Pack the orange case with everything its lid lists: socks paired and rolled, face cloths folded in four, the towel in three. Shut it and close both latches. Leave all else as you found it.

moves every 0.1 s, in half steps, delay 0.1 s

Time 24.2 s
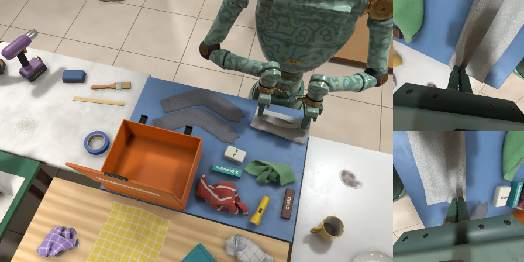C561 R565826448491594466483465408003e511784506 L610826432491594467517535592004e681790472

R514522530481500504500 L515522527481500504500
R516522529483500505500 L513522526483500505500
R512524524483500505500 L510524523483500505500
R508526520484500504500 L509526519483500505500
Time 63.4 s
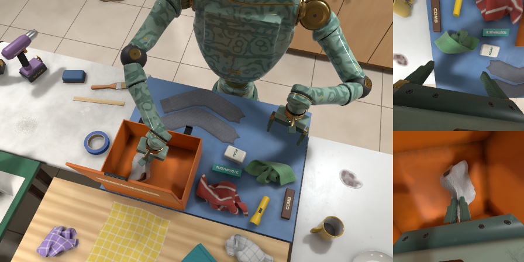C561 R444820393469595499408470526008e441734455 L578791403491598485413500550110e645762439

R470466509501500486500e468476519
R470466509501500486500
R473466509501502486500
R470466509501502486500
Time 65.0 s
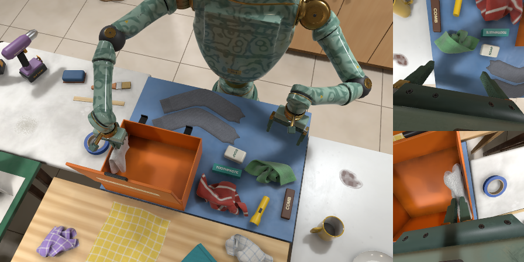C561 R418803400500600500404500528007e423728470 L578791403491598485413500550110e645762439

hold
hold
hold
hold
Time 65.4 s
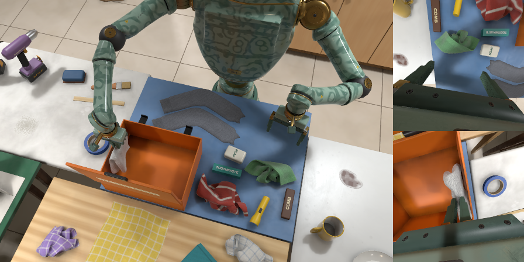C561 R418803400500600500404500528007e423728470 L578791403491598484413500550110e645762439

hold
hold
hold
hold
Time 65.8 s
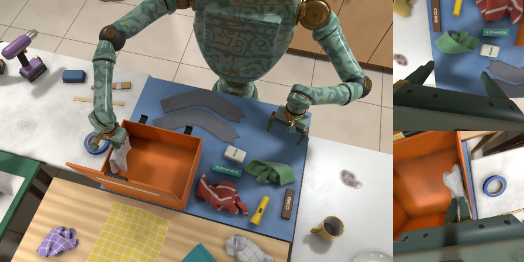C561 R418803400500600500404500528007e423728470 L578791403491598484413500550110e645762439

hold
hold
hold
hold
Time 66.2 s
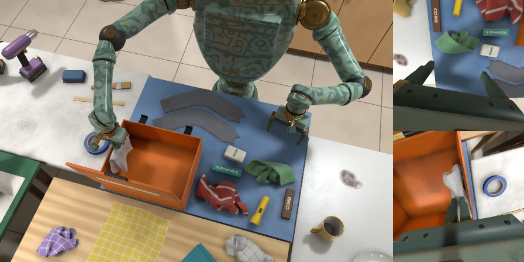C561 R418803400500600500404500528007e423728470 L578791403491598484413500550110e645762439

hold
hold
hold
hold
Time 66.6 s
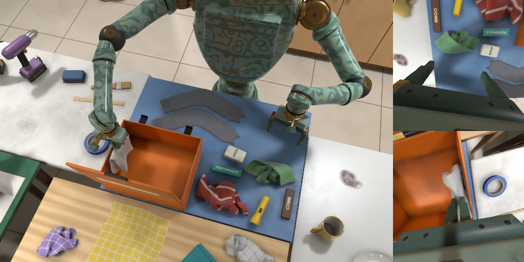C561 R418803400500600500404500528007e423728470 L578791403491598484413500550110e645762439

hold
hold
hold
hold
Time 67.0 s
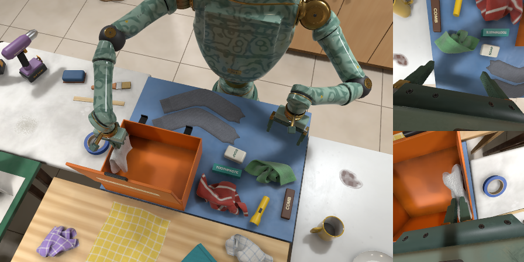C561 R418803400500600500404500528007e423728470 L578791403491598484413500550110e645762439

hold
hold
hold
R523498492
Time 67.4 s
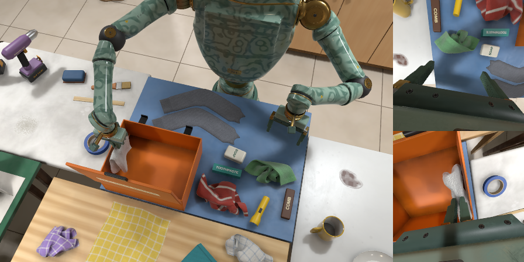C561 R418803400500600500404500528007e423728470 L578791403491598484413500550110e645762439

R544498486
R554498485
R553500486
R551500485
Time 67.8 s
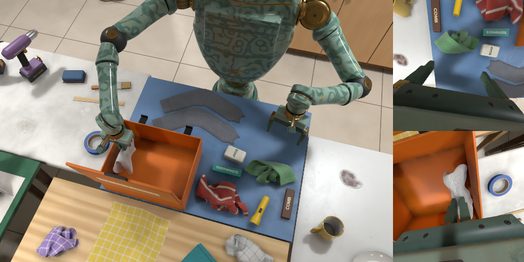C561 R426803398500600500404500528007e425727467 L578791403491598485413500550110e645762439

R551498485e516492479
R553498486
R553500486
R554500485
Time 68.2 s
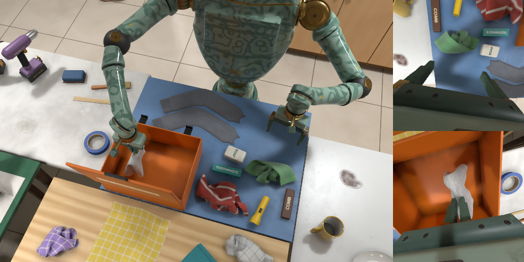C561 R437803395500600500404500528007e429726463 L578791403491598484413500550110e645762439

R554500485
R556500486
R556500486
R557502485
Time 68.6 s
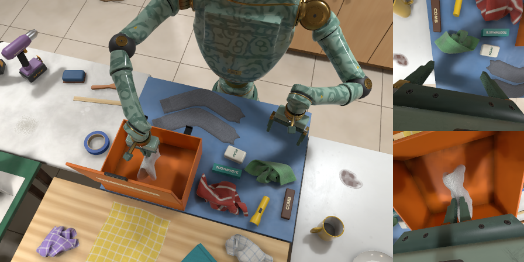C561 R449803391500600500404500528007e434727459 L578791403491598484413500550110e645762439

R557502485
R557500485
R556500486
R556502486
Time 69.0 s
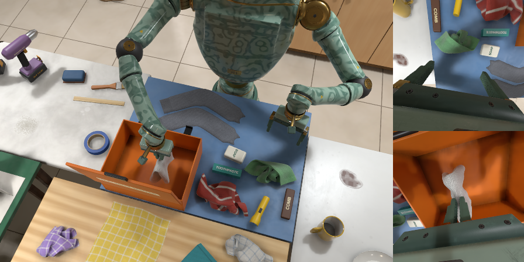C561 R462804388500600500404500528007e441727453 L578791403491598484413500550110e645762439

R556504486
R557512485e545504478
R553522486499500499500
R531522493497500497500
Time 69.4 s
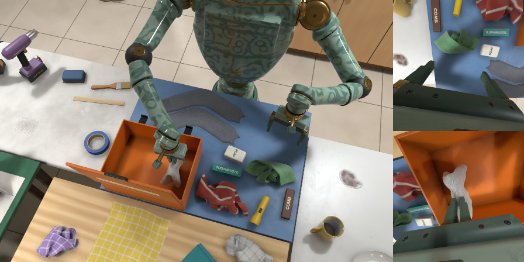C561 R475805384500600500404500528007e449728449 L578791403491598485413500550110e645762439

R507518499497500494500
R494516503499500493500
R493516504497500491500
R490512504496500490500
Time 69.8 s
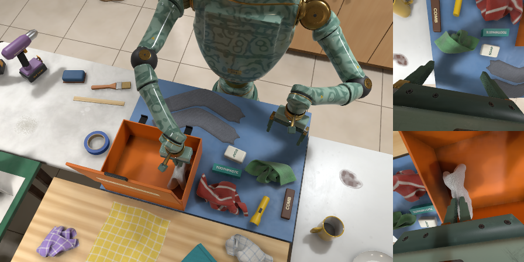C561 R478810384503600500404503528007e452732448 L578791403491598485413500550110e645762439

R487508504496500490500
R486508505496500490500
R484508504496500490500
R490504504
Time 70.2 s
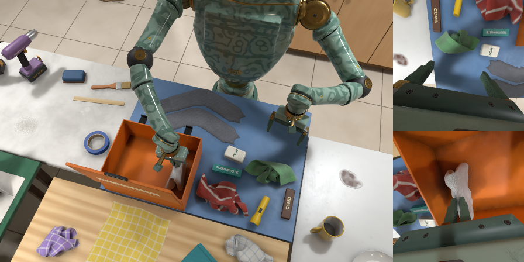C561 R475812384511599497405511528007e447734451 L578791403491598484413500550110e645762439

hold
hold
hold
R500500500
hold
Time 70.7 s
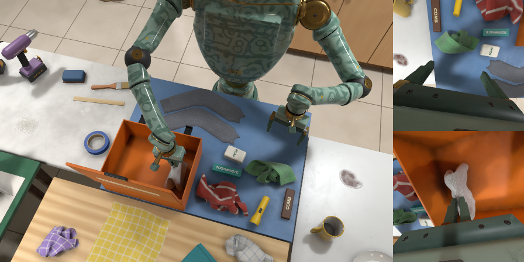C561 R474813385513599496405513528007e446735452 L578791403491598484413500550110e645762439

R497502503499500496500
R488506505496500493500
R481510506496500490500
R480512505495500488500
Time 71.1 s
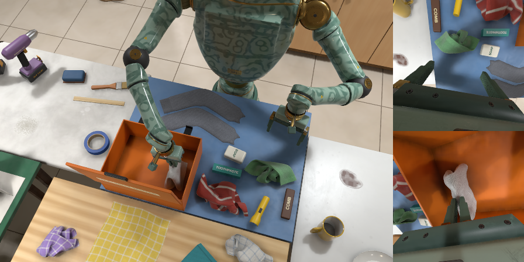C561 R472814385516599495405517527007e444736453 L578791403491598484413500550110e645762439

R483512505495502488500
R486510505495502491500
R486510505495500491500
R487510504495500491500
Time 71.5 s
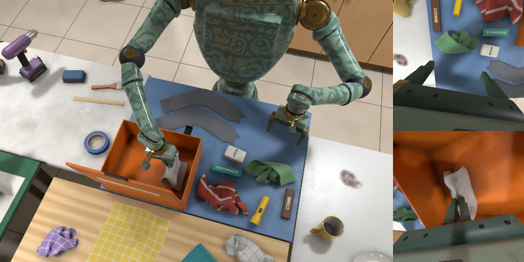C561 R469817386524597491407525527007e440739457 L578791403491598485413500550110e645762439

R486510502496500493500
R487510504497500491500
R488512505496502490500
R488512505493502490500
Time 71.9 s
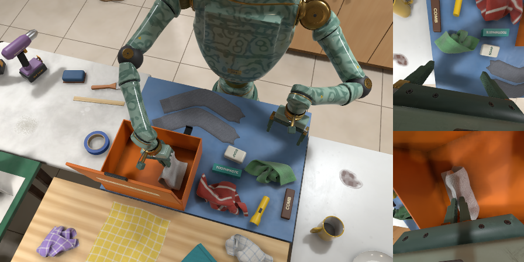C561 R466819387530595488409532526007e437741460 L578791403491598485413500550110e645762439

R486514505493500490500
R487514504495500491500
R487516504495502491500
R487514504493502490500
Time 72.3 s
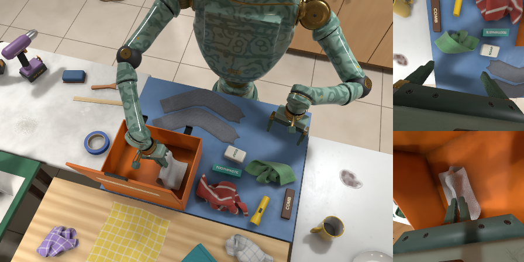C561 R463823387536592484412539525007e435745463 L578791403491598484413500550110e645762439

R487514507493502490500
R488514505495502491500
R489514502496502493500
R491514503495502491500
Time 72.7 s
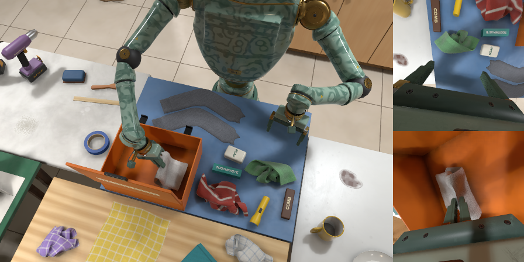C561 R460826388542588479415546525007e434749466 L578791403491598484413500550110e645762439

R490512504495502491500
R488512505495502491500
R489514502495500491500
R491518503495500491500
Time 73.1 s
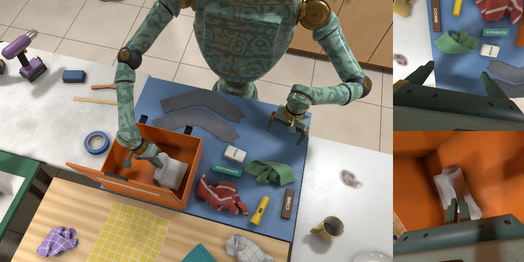C561 R457830389548585476418553524007e434752468 L578791403491598484413500550110e645762439

R491516503495502491500
R488518505496502490500
R490514504495500491500
hold
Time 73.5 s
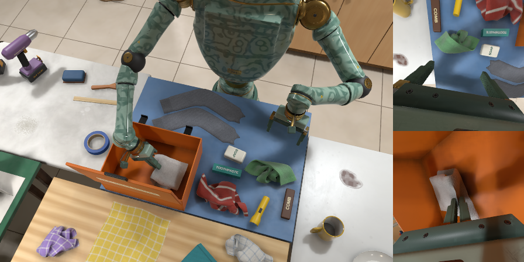C561 R455834390553580473423559522007e436756469 L578791403491598484413500550110e645762439

hold
hold
hold
R500496500501502499511
R499492501501502499525
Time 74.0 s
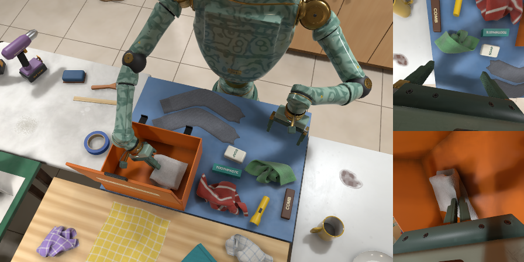C561 R455834390554579472423560522007e437757469 L578791403491598484413500550110e645762439

R497486503500500500500
R494482503500500503504
R490476504503500506500
R487472507505498512504
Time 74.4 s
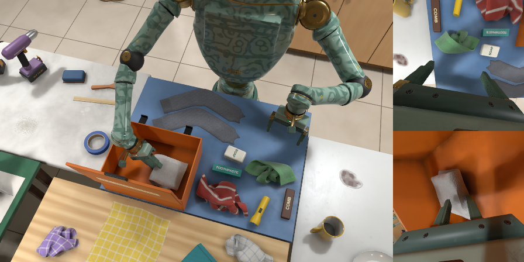C561 R454831390553580472423560523036e435756470 L578791403491598485413500550110e645762439

R487470509505498514500e470464506
R488468508505500514500
R496462507508500517500
R504454507508498520500
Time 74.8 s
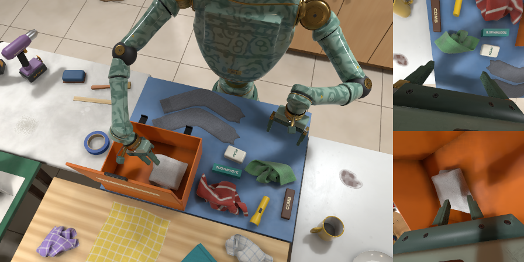C561 R451825391545586475417551524040e429749472 L578791403491598485413500550110e645762439

R508452509508498520500
R508452509511498520500
R508452509511498520500
R510452507508498520500
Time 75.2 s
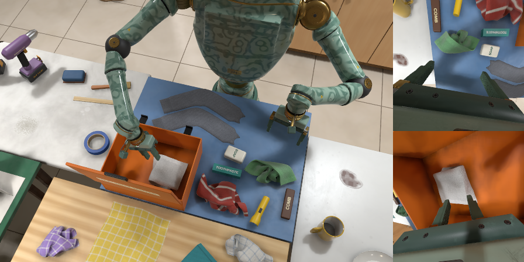C561 R452815393531593481410535526040e425739471 L578791403491598484413500550110e645762439

R515454513506500521500
R521456519508500523500
R522456523508500520500e502454487
R523456522508500520500
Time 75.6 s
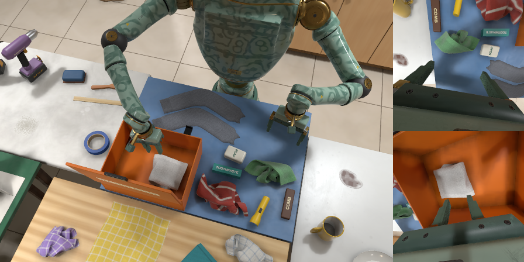C561 R456804396515598486406518527040e424730469 L578791403491598485413500550110e645762439

R523456522506500521500
R523458519506498521500
R514474512
R504492504503500503500
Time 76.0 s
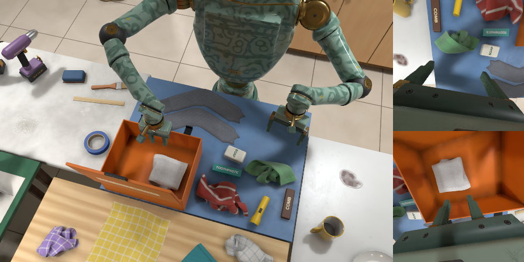C561 R461795401499600491404502528040e426720466 L578791403491598484413500550110e645762439

hold
R500500500500500500500
R501498501
hold
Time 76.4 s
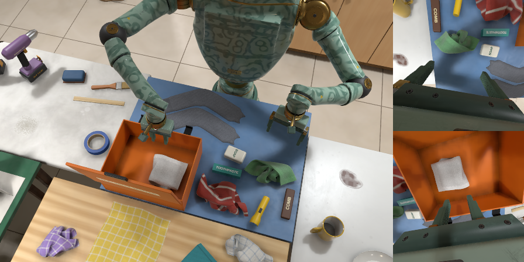C561 R461794401497600492404500528040e426720465 L578791403491598485413500550110e645762439

hold
B495496500
B488490500
B480483500
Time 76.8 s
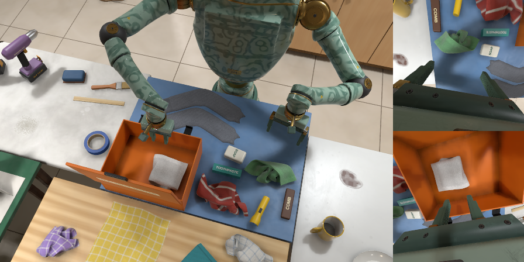C561 R461794401497600492404500528040e426719466 L577792403491598485413500550110e644762440

B473477500
B467473500
B465471500
B466471500
